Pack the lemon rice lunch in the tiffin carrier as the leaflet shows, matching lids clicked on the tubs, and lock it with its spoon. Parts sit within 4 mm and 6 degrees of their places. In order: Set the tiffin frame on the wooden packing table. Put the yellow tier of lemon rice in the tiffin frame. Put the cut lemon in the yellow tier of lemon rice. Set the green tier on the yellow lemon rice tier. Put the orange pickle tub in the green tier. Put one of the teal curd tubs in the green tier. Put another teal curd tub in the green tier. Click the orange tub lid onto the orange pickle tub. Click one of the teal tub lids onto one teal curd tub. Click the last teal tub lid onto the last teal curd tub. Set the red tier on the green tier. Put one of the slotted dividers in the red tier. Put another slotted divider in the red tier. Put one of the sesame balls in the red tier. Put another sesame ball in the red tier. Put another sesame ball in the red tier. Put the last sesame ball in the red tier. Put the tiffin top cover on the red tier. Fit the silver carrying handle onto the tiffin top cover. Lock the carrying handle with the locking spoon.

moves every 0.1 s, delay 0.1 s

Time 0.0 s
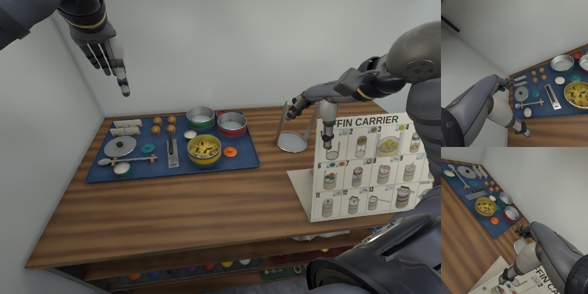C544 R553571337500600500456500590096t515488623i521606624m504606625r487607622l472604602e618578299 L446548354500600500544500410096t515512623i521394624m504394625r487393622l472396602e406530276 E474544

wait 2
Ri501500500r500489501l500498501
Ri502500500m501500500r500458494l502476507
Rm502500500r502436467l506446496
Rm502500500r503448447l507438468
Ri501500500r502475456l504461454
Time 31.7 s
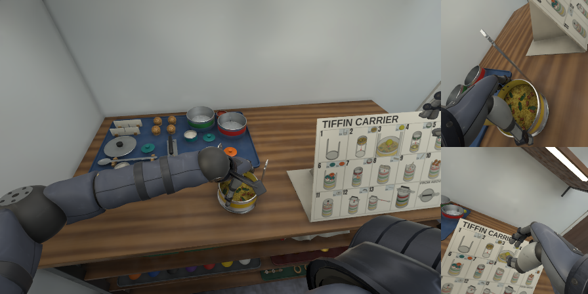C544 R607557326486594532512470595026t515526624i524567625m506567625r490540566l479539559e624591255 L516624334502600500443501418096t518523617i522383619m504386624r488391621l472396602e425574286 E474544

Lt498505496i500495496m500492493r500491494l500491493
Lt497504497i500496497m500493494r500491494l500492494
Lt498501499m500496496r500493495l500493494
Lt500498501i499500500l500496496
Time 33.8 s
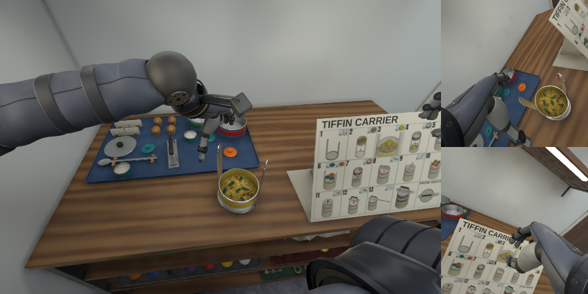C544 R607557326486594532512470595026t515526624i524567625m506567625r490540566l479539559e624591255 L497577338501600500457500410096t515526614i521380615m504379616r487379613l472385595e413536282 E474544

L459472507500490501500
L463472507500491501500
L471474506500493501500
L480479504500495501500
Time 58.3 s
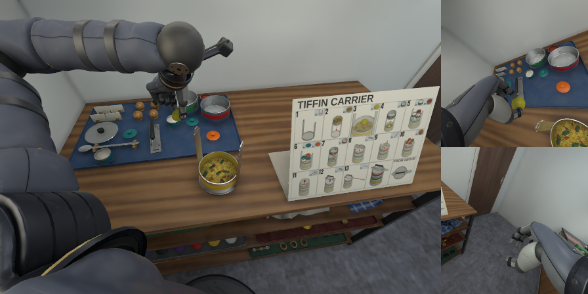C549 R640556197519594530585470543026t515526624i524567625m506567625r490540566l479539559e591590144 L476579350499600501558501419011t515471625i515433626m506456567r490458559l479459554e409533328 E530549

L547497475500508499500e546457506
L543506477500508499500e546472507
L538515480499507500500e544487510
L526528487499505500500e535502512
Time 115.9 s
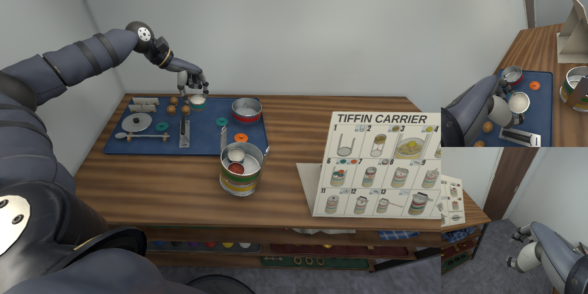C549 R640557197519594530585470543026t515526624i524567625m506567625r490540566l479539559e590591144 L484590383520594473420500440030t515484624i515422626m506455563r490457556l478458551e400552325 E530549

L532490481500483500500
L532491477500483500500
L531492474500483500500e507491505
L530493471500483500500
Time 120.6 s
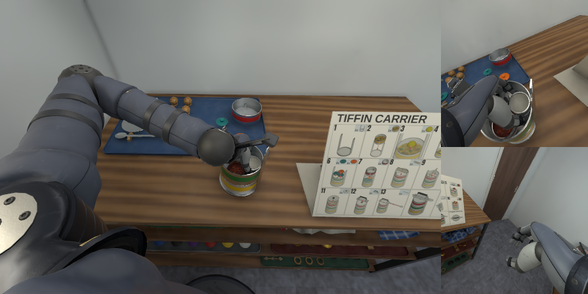C549 R640557197519594530585470543026t515526624i524567625m506567625r490540566l479539559e590591144 L523614335536593496490500400034t515487625i515420626m506456571r490459561l478460555e429557341 E530549

L500488500m500500502r500500502l500500502
L500484500
L500482500e500488501
L500481500
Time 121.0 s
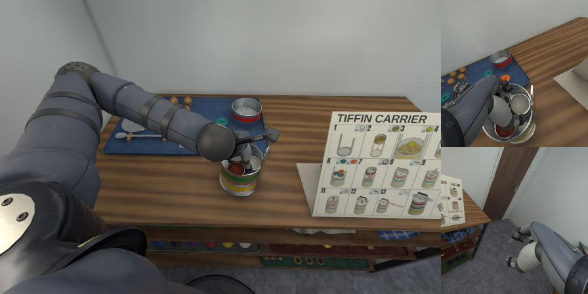C549 R640557197519594530585470543026t515526624i524567625m506567625r490540566l479539559e590590144 L523609335536593496490500400034t515487625i515420626m506456574r490460566l478461559e429553341 E530549

L500481500
L500480500r500500501
L500480500
L500487500
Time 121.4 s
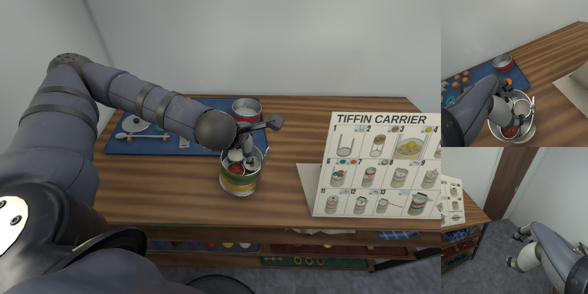C549 R640557197519594530585470543026t515526624i524567625m506567625r490540566l479539559e590591144 L523601335536593497490500400034t515487625i515420626m506456574r490460566l478461559e428549341 E530549

hold
L500499500
hold
Re505501500 L500499500t500496500i500505500
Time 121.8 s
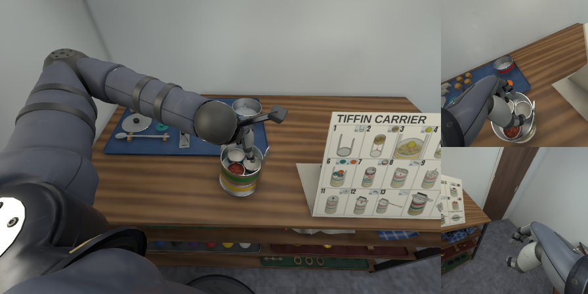C549 R640557197519594530585470543026t515526624i524567625m506567625r490540566l479539559e590591144 L523598335536593496490500400034t515487625i515420626m506456574r490460566l478461559e428549341 E530549

L500494500t500488500i500512500
L500487502t500488500i500512500
L500480507501503502500t500490500i500507500
L500479513501507503500t500496500i500503500
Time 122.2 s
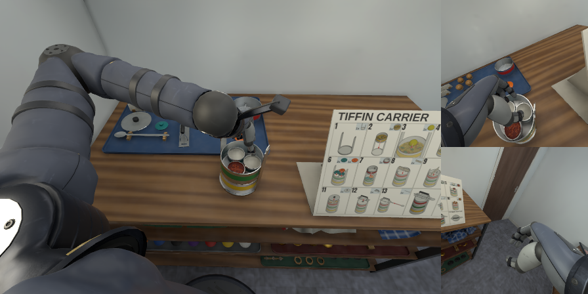C549 R640556197519594530585470543026t515526624i524567625m506567625r490540566l479539559e591589144 L523593336536593496490500401018t515477625i515431626m506456574r490460566l478461559e427547341 E530549

L500485519501510504500t500499499i500504499
L500493524501513505500t500499500i500501500
L500501527501514506500
L500507529502515506500
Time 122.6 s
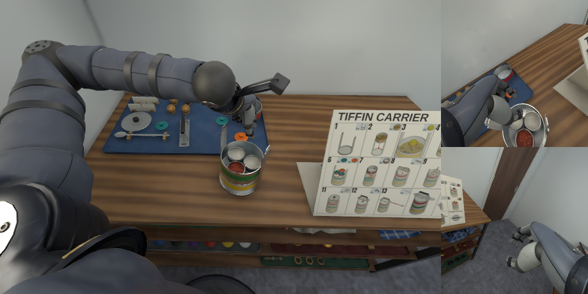C549 R640556197519594530585470543026t515526624i524567625m506567625r490540566l479539559e591590144 L523588346527596492471500404014t515474624i515433626m506456574r490460566l478461559e422544338 E530549

L500512529503515506500
L500515528503515506500e497503499
L500519528503515506500e500502500
L500520528504515506500
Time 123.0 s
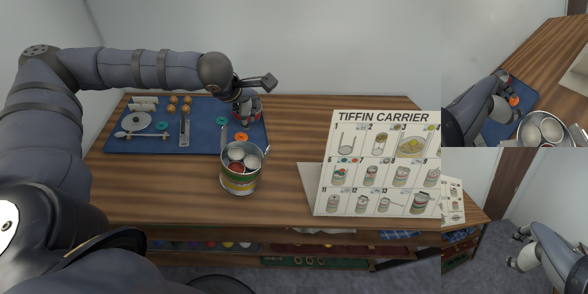C549 R640556197519594530585470543026t515526624i524567625m506567625r490540566l479539559e591589144 L522593357517598491453500412014t515473625i515432626m506456574r490460566l478461559e421546338 E530549

L500523528504515505500
L500526528504516505500
L500529529505516505500
L500530528505515505500
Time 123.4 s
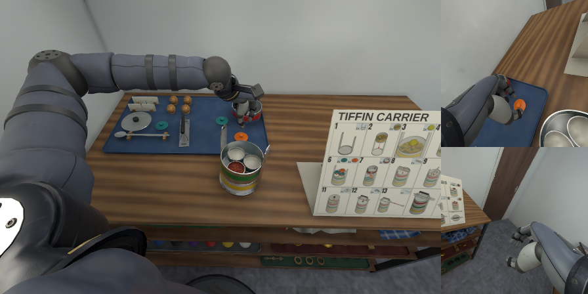C549 R640556197519594530585470543026t515526624i524567625m506567625r490540566l479539559e591589144 L522604369507600493434500425014t515473625i515432626m506456574r490460566l478461559e423548339 E530549

L500532525505514504500
L499531520504512503500
L499525513503508502500
L500518507502504501500e505503502
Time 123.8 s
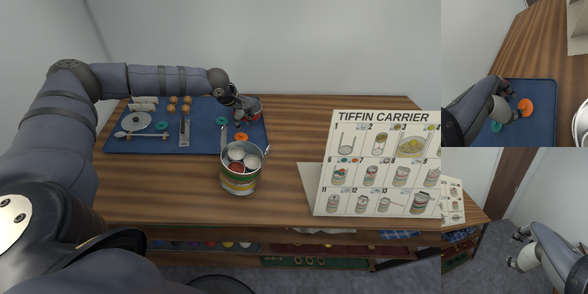C549 R640556197519594530585470543026t515526624i524567625m506567625r490540566l479539559e591589143 L522618379500600499420499440014t515473625i515432626m506456574r490460566l478461559e427554341 E530549

L500510503
hold
hold
hold
hold
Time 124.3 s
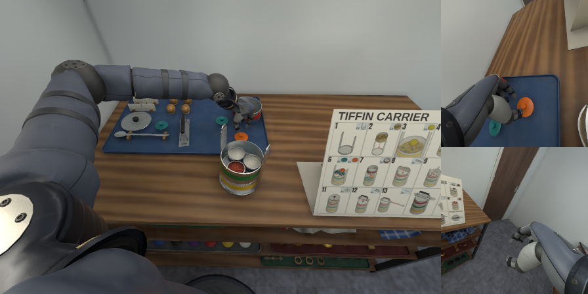C549 R640555197519594530585470543026t515526624i524567625m506567625r490540566l479539559e591589144 L522621380500600500419500441014t515473625i515432626m506456574r490460566l478461559e428554341 E530549

L500506500
L500512500
L500516500
L500516500
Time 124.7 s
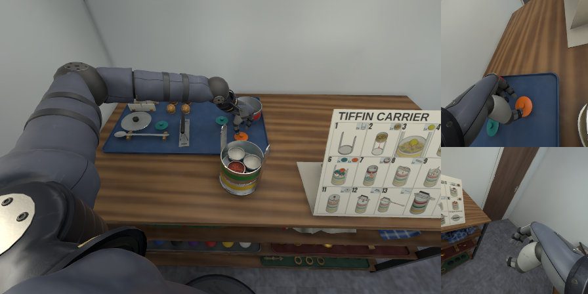C549 R640555197519594530585470543026t515526624i524567625m506567625r490540566l479539559e591589144 L522625380500600500420500441014t515473625i515432626m506456574r490460566l478461559e428556341 E530549

L500514500
L500510500
L500505500
hold
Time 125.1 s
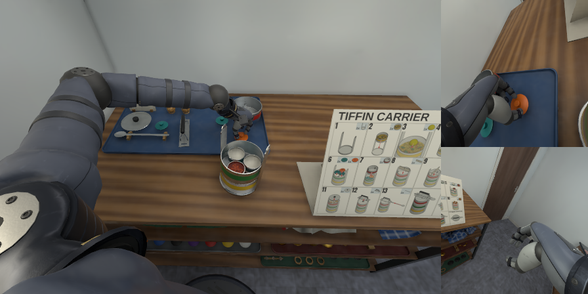C549 R640555197519594530585470543026t515526624i524567625m506567625r490540566l479539559e591589144 L522629380500600500419500441014t515473625i515432626m506456574r490460566l478461559e429558341 E530549

hold
Lt500495500i500506500
Lt500494500i500507500
Li500507500
Lt500495500i501507500
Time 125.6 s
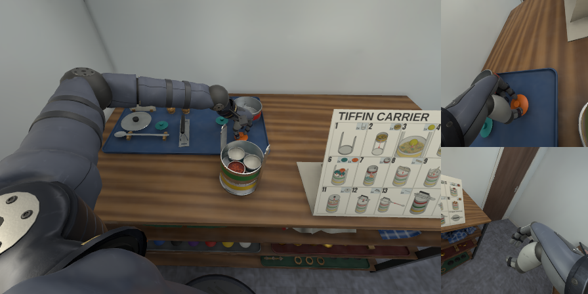C549 R640555197519594530585470543026t515526624i524567625m506567625r490540566l479539559e591589144 L522629380500600500419500441007t515469625i515438626m506456574r490460566l478461559e429558341 E530549

Lt500495500i501507500
Lt500499499i500503499
Lt500493498i501509497m500500499r500500499
Lt501486495i502514494m500500497r500500497l501499498
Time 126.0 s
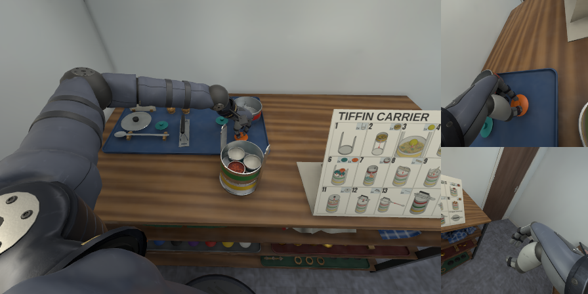C549 R640555197519594530585470543026t515526624i524567625m506567625r490540566l479539559e591589144 L522629380500600500420500441004t515468625i516442626m506456574r490460566l478461559e429558341 E530549

Lt502481494i503518493
Li503517493m500500497r500500497l501499497
Lt502481494m500500497r500500497
Lm500500497r500500497l500500498
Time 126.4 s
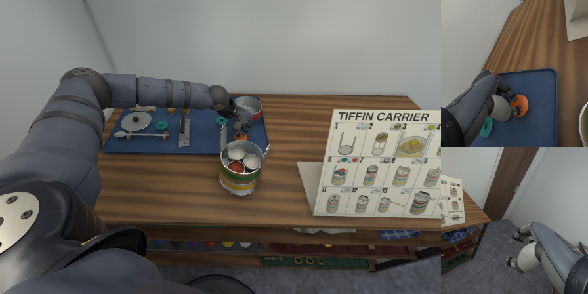C549 R640555197519594530585470543026t515526624i524567625m506567625r490540566l479539559e591589144 L522629380500600500420500441002t515467624i516443626m506456571r490460563l479460557e429558341 E530549

L500499500m500500497r500500497l500500498
L500493500
L500485499t502482494m500500497r500500497l500499498
L499474497500501500500
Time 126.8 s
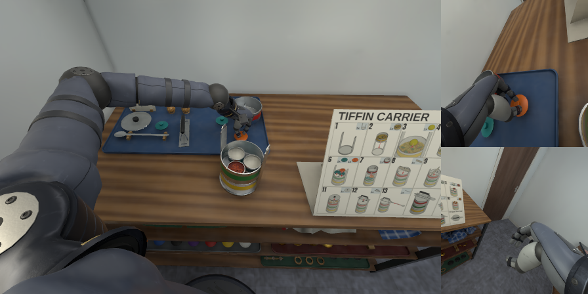C549 R640555197519594530585470543026t515526624i524567625m506567625r490540566l479539559e591589144 L522626380500600500420500441002t515466625i516442626m506456567r490460560l479460554e429557341 E530549

L499465495500503500500
L498456491500506500500m500500497r500499498l500499498e491480496
L497453485500510500500
L496454479500513500500
